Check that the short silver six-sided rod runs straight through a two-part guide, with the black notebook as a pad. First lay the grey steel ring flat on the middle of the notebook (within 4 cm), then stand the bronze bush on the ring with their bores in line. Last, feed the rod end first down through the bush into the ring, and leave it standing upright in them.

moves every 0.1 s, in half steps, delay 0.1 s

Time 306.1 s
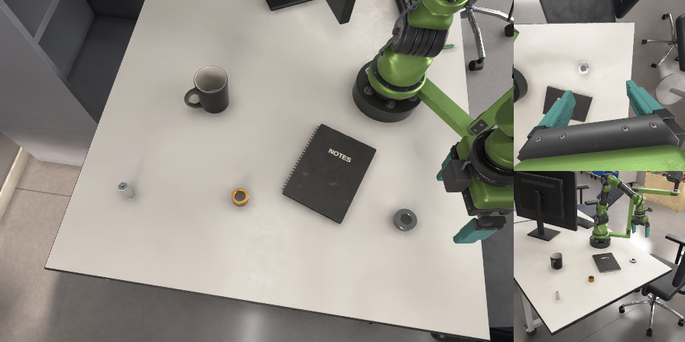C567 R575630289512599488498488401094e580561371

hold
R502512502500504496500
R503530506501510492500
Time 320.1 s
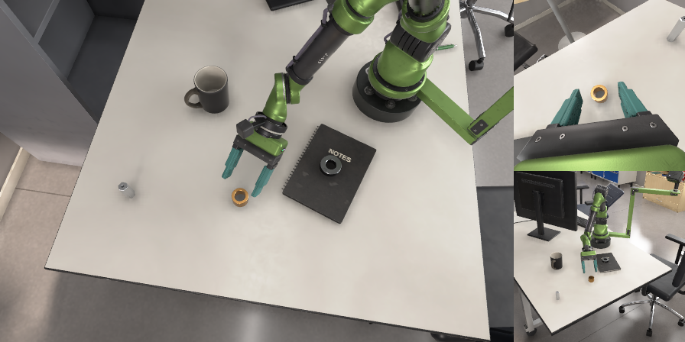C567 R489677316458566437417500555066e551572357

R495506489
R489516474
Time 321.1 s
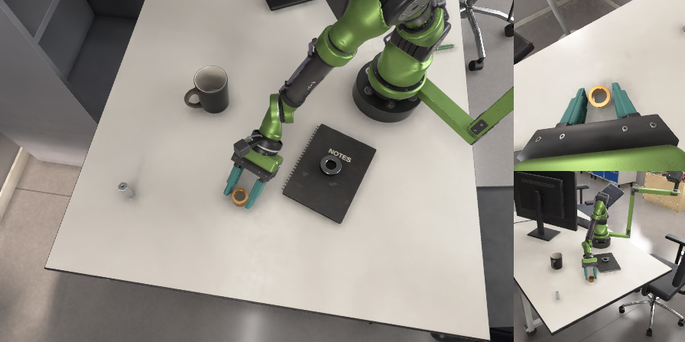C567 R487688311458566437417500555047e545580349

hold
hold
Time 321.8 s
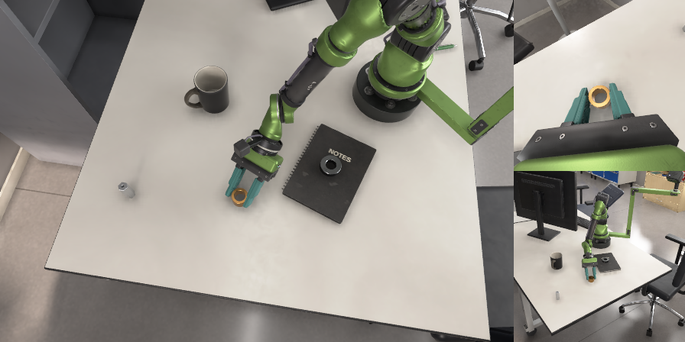C567 R487688311458566437417500555037e545580349

R547450514500474500500
R574460521500458500500
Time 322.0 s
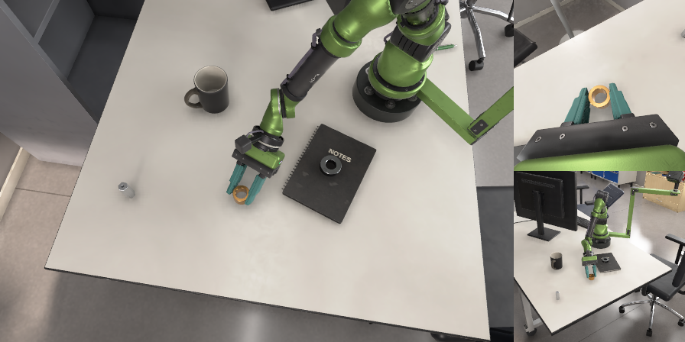C567 R489683312461566436415500552037e547576352

R589470527500450500500
R595480530500448500500
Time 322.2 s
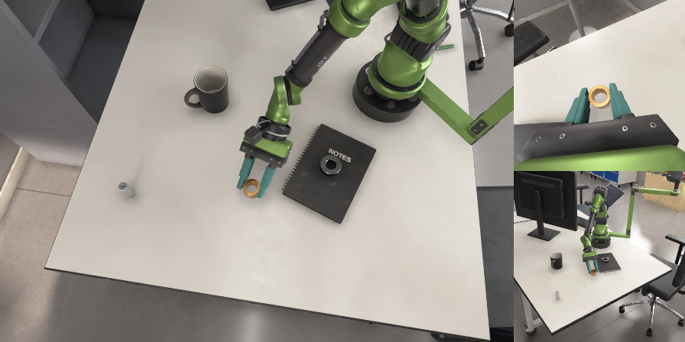C567 R496678314470566431408500539037e550572358

R597488530498446500500
R597492530498446498500
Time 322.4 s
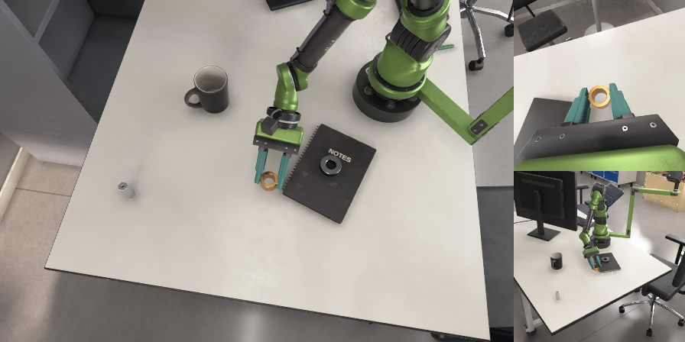C567 R506676317484566427402499521037e552569363

R597494532500446498500
R595498534500448500500
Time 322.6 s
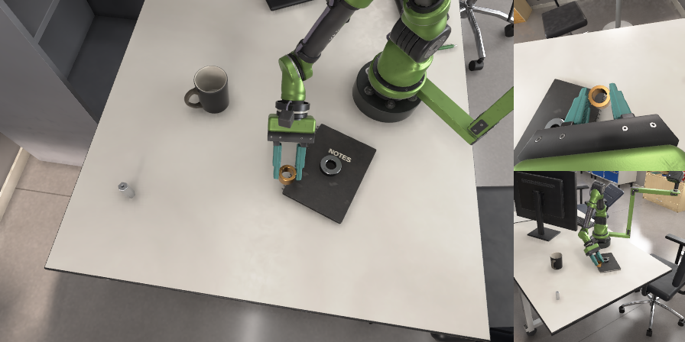C567 R517675320499566425400500502037e553568366

R591502533500450500500
R585506530500452498500
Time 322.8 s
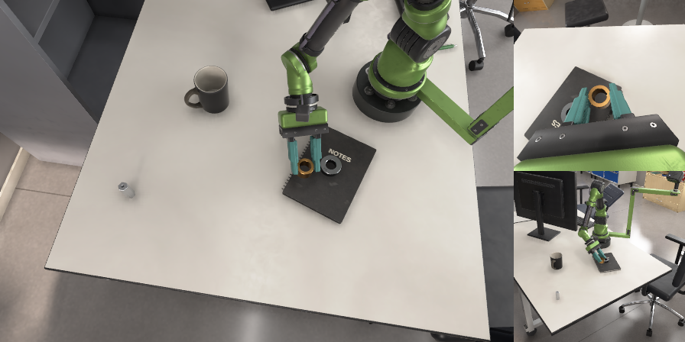C567 R527675324513566426402500482037e554567368

R566510524500462498500
R542514515498474500500
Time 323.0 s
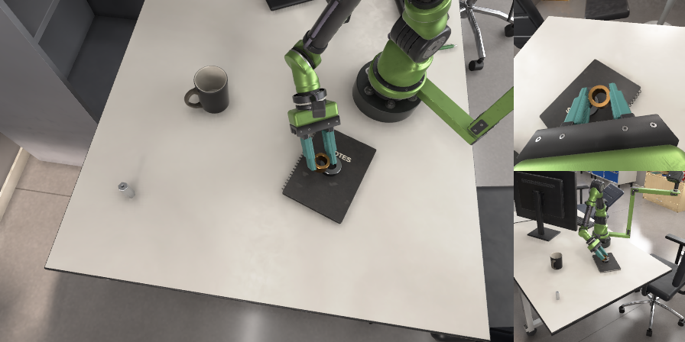C567 R536675327526566429406500466037e554567369

R521510509
hold
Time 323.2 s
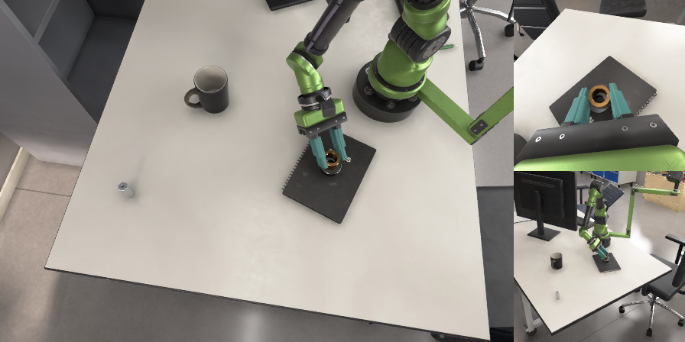C567 R541677329533566432410500456037e553568369

hold
hold
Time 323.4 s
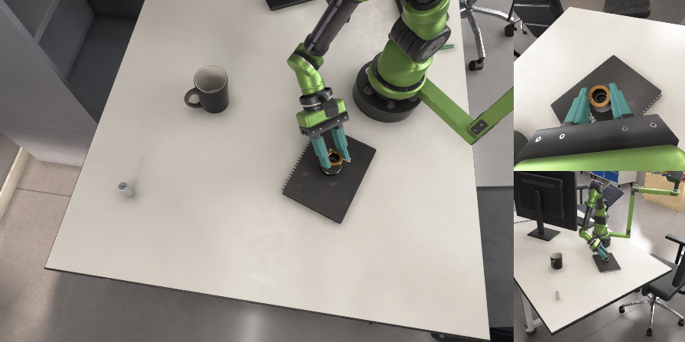C567 R542677329534565432411499455037e552568369

R500506500
R500514500
R500516500
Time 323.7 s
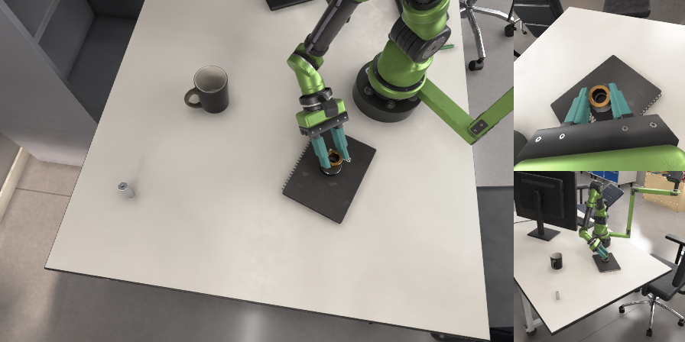C567 R542678329534566432411499455037e552568368

R500512500
hold
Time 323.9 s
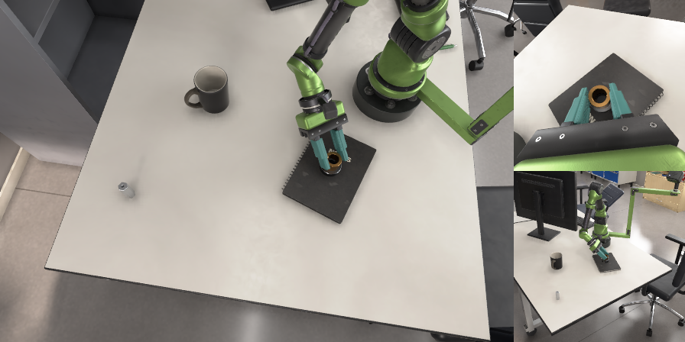C567 R542680329534565432411500455037e550569367

hold
R500502500502500500521
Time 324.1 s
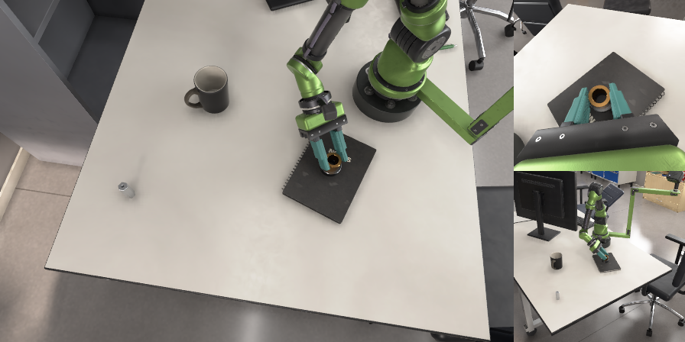C567 R542680329534565432411500455037e549570367

hold
hold
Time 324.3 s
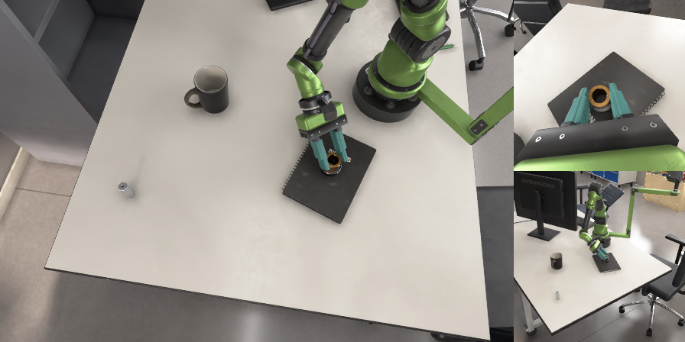C567 R542680329534566433411500455037e549569367

hold
hold
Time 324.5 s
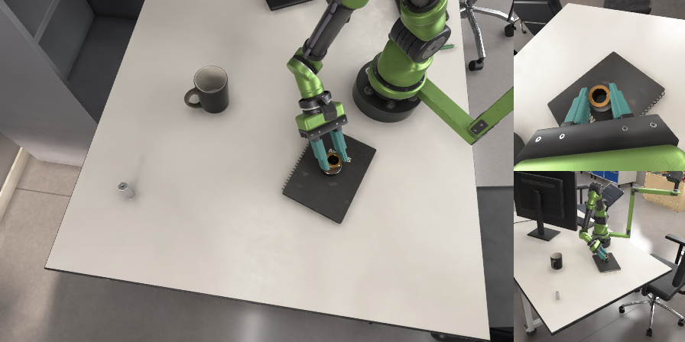C567 R542680329534566433411500455044e549569367

hold
R500496500
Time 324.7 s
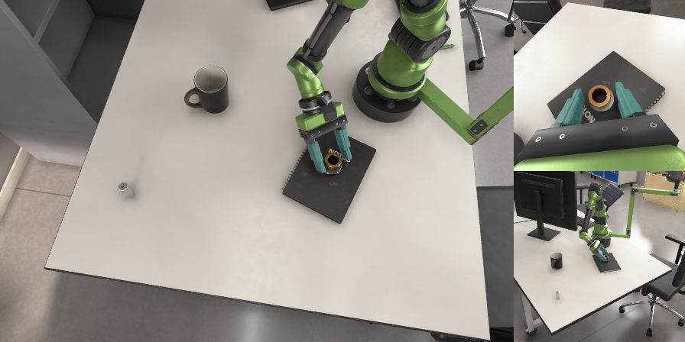C567 R542681329534566433411500455058e549570367

R500474500
R494452499
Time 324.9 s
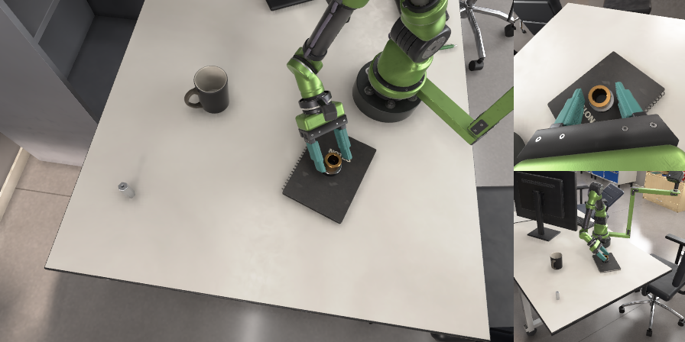C567 R542680329534566433411500455058e549569367

R462442495498510500500
R427442491498522500500
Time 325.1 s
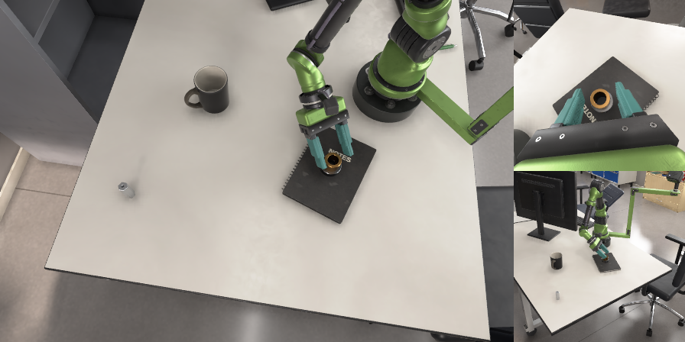C567 R541674329533566433410500456058e555567370

R401454488500530498500
R385468486498534498500
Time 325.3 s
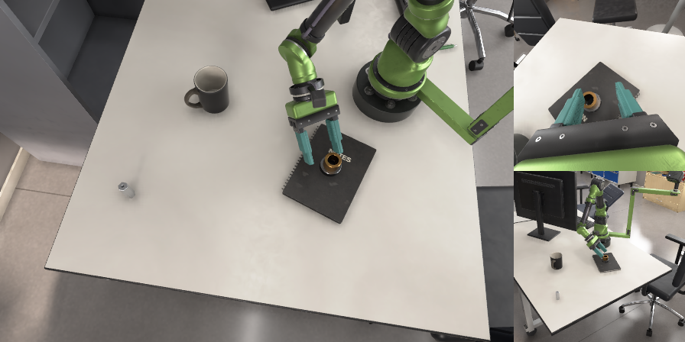C567 R531668328526566429406500465058e558565372

R379478485498534500500
R379484487498536502494
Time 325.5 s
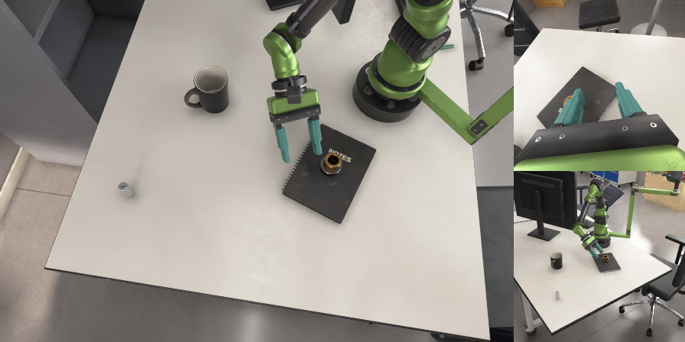C567 R518665327518565426403500477058e557565372

R376490489500536502500
R376492489500536500489
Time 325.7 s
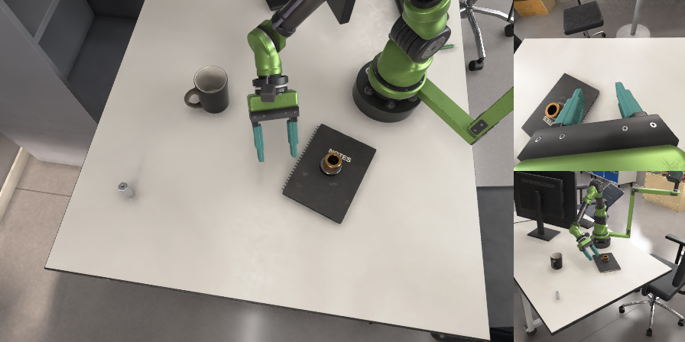C567 R505663326508565424401500490058e553567370

R376496489498536500500
R376498489498538502487
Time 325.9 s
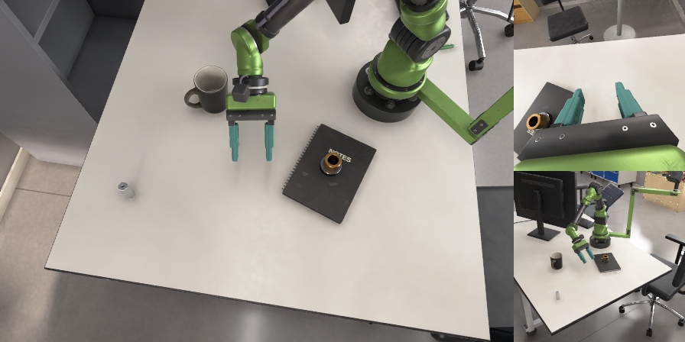C567 R492662324498565424400501503054e549569368

R376500489500538502500e462532467
R376502489500538502500
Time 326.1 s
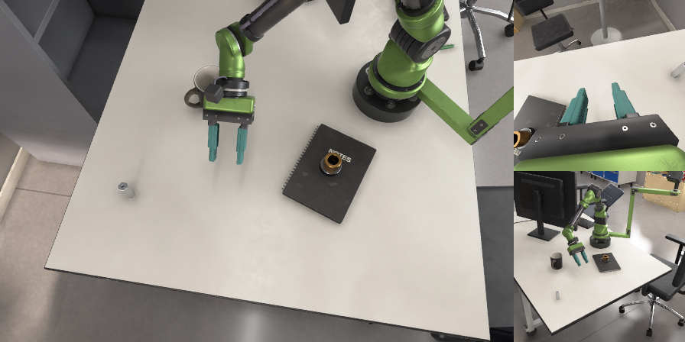C567 R479662323488564424401500516045e545572366

R376506489498536502500
R376508491498538502500
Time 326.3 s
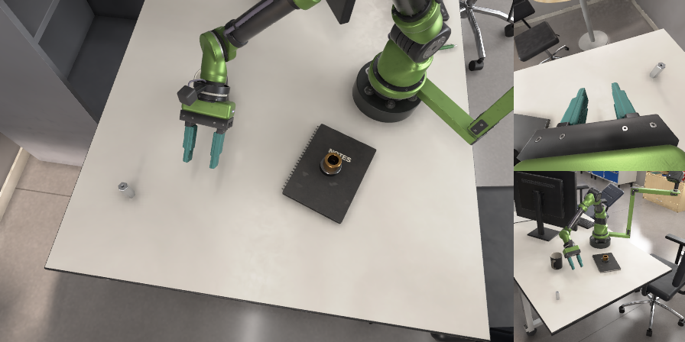C567 R466662322478564427404500529045e541576362

R376510493500538502500
R378514493500536502500
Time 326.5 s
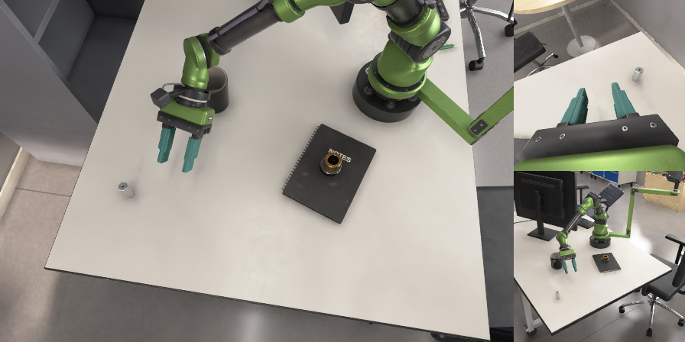C567 R452663321468564430409501542045e536581359

R384518492500534502500
R396524493500532502500
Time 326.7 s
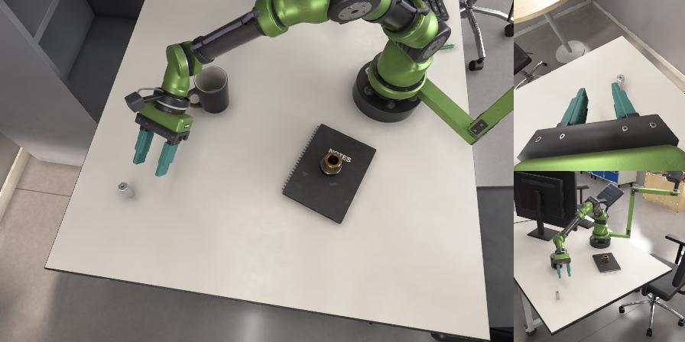C567 R440664320460564434415501553045e531586356

R424526497500524502500
R454526498500516502500
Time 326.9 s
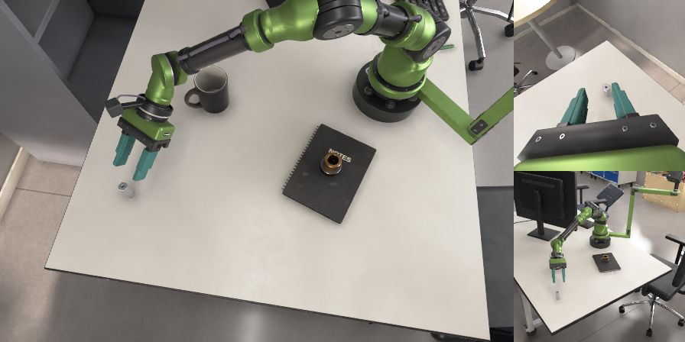C567 R429667320453564439421500561045e526593354

R478518499
hold
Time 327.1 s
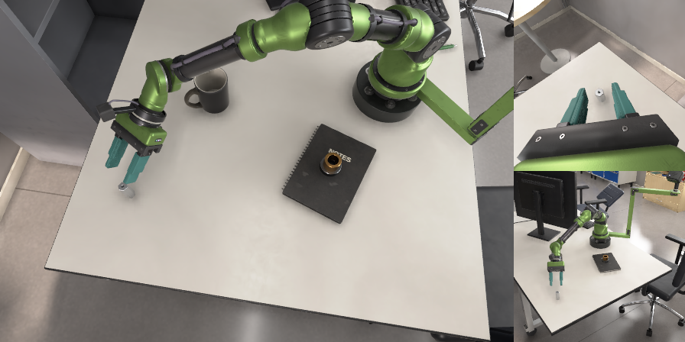C567 R425669320450563441424500565045e524597353

R500502502
hold
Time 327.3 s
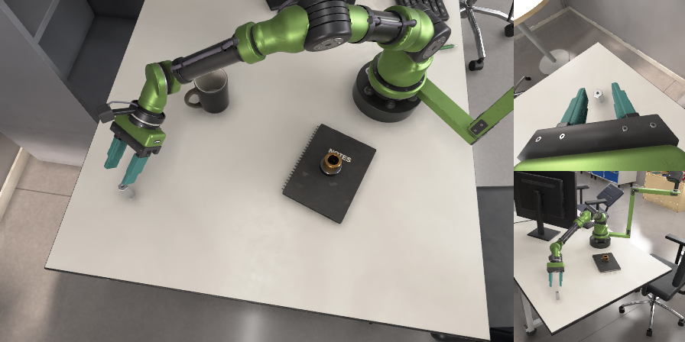C567 R425670320450563441424500565045e523598352

R500502498
R494508485
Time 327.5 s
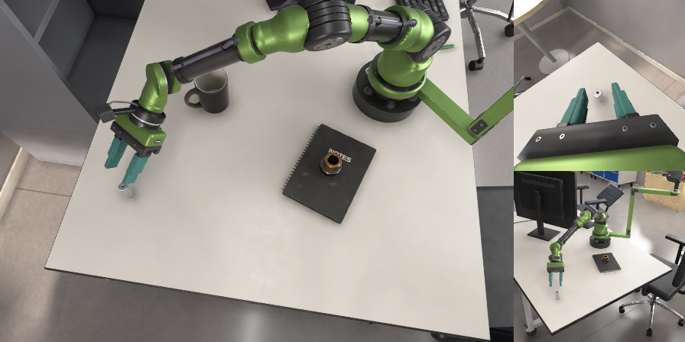C567 R425670320449563441424500565045e523598352

R489516473500498500500
R491526475
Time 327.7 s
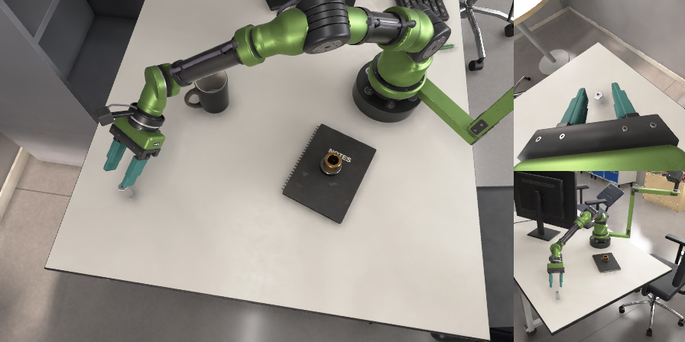C567 R424671318450563441424500565045e523599352

R494530485500500500483
R497528494
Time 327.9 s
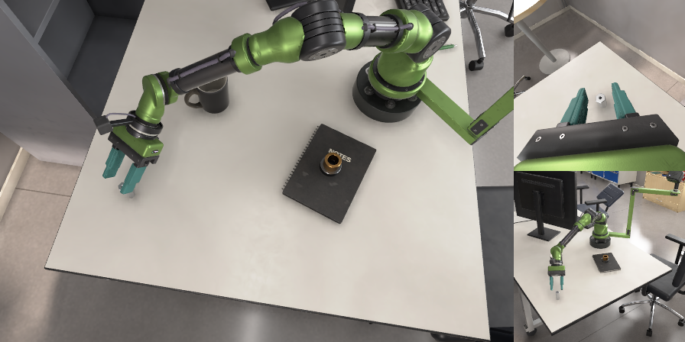C567 R423674315450563441423500564045e522602351

R500524500
R500514502
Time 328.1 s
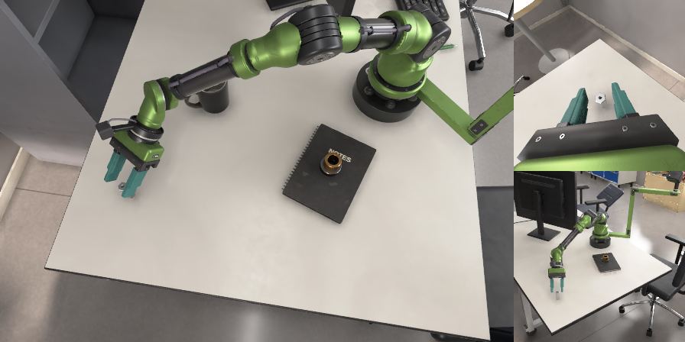C567 R423677315450563441424500565045e521604351

hold
R500500500
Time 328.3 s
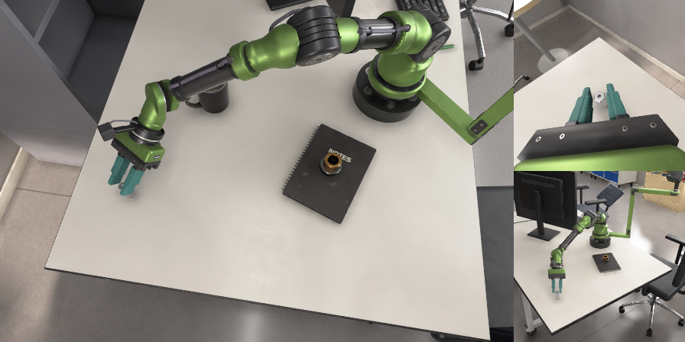C567 R423678315450563441424500565028e520605351

R500500500500500500481
hold
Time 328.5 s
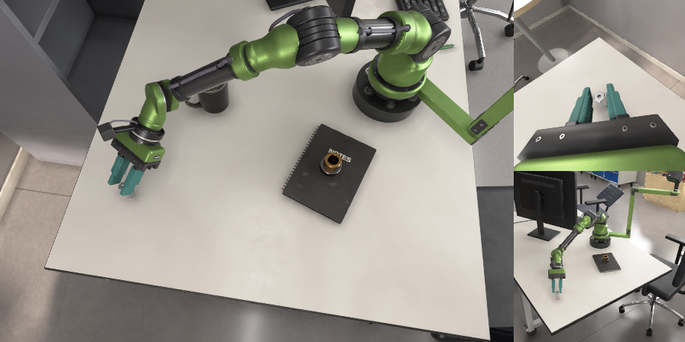C567 R423678315450563441424500565021e520605351

R500500500
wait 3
R504476500500498500500
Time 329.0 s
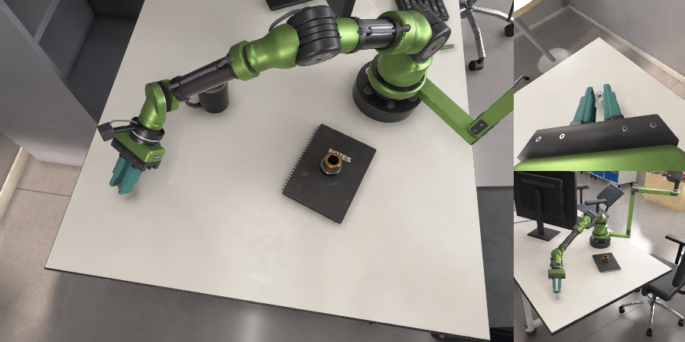C567 R423678315450563441424500565018e520605351

R514452500500496500500
R544436503500486500500
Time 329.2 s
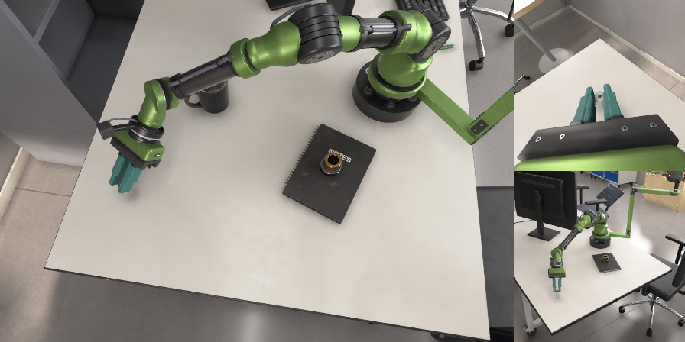C567 R424675315450563440423500564018e521604351

R577440509500478500500e545428511
R603448510500470500500
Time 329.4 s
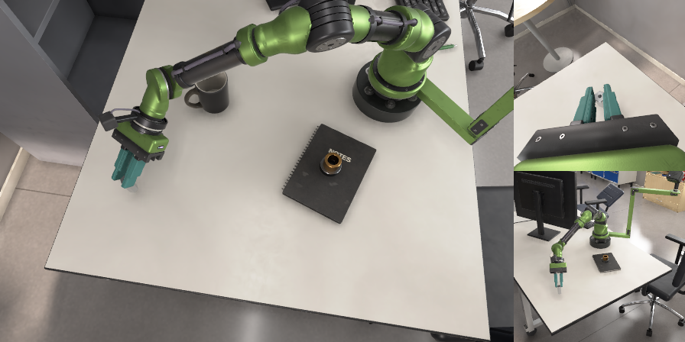C567 R430668316454563438420500559018e524598352

R616460510500466498500
R620470510500464498500
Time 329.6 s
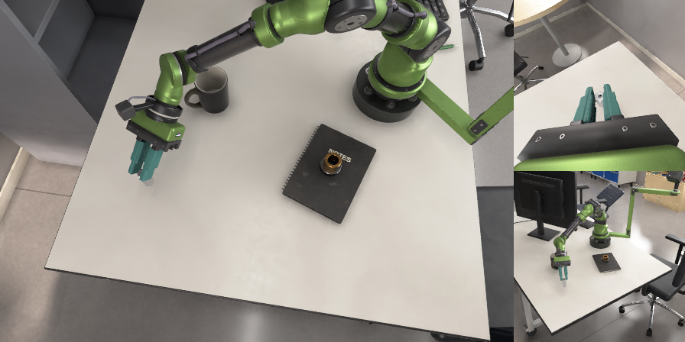C567 R441663317460563433414499550018e530589354

R621478513500464498500
R623482513500464500500
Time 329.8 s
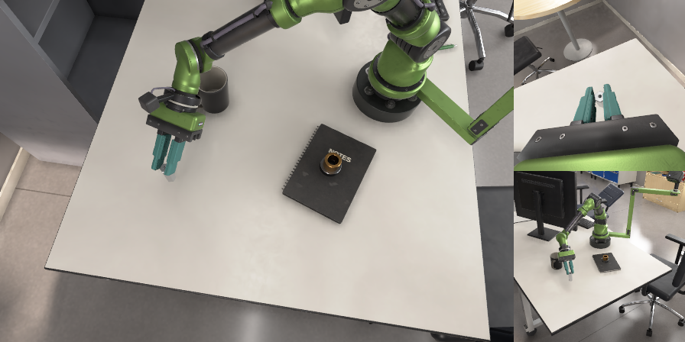C567 R454660318469563429408500539018e535582357

R625486515500464500500
R625490515500462498500
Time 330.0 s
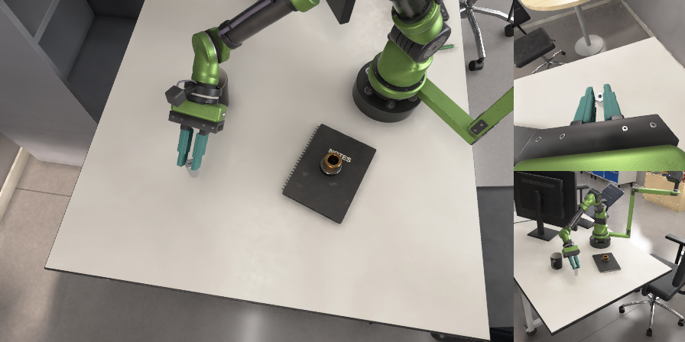C567 R467658319478563425404499527018e540576361

R625492515500462498500
R625494515500464498500
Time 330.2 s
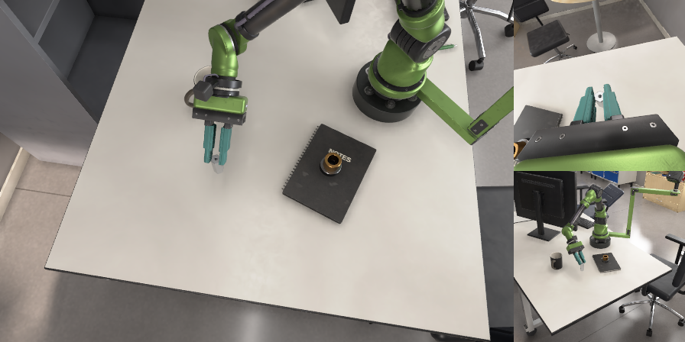C567 R480657321489563423401499514018e546572365

R627496515500464498500
R627498517500462500500
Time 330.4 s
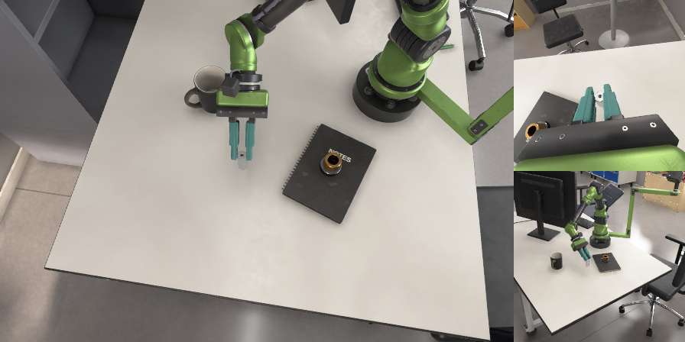C567 R494656323499563422400500501018e551568368

R625500517500462500500
R625504517500462498500
